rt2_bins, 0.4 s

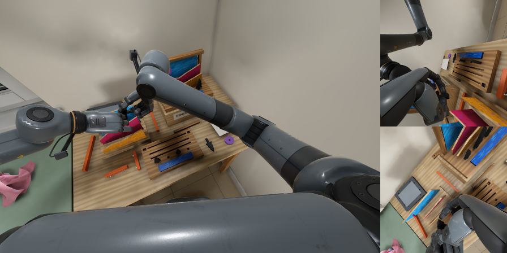R 456 202 240, -27 86 -43, 36 -32 -88, 13, tips 17 26 124, 25 67 125, 6 44 75, -13 40 67. L 420 225 194, 53 -7 -84, 2 100 -6, 0, tips 17 -34 108, 25 -55 109, 6 -45 64, -14 -43 57. Base. Head -4 57. Camera 119 -5 638, 54 -4 -84, -8 -100 0

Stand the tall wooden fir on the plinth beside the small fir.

0 127 131 127 128 128 128 221 128 128 128 128 128 128 128 128 128 128 128 128 128 128 128 128 128 128 255 128 128 128 128 128 128 128 128 128 128 128 128 128 128 128 128 128
